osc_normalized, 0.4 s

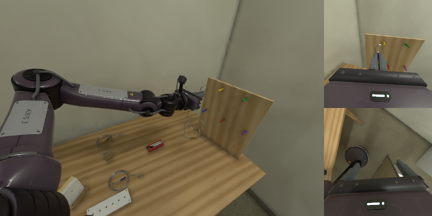R 343 -522 1258, 0 0 -100, 0 -100 0, 110. L 677 131 1140, 91 -38 -17, -38 -92 1, 4. Base. Head 28 37. Camera 132 40 1461, 70 38 -61, 47 -88 0

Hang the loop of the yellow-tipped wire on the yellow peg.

[0.001, -0.002, -0.001, 0.000, 0.000, 0.000, -1.00, 0.208, -0.257, -0.128, -0.053, -0.166, -0.296, 1.00, 0.000, 0.000, 0.000, 0.000, 0.000]
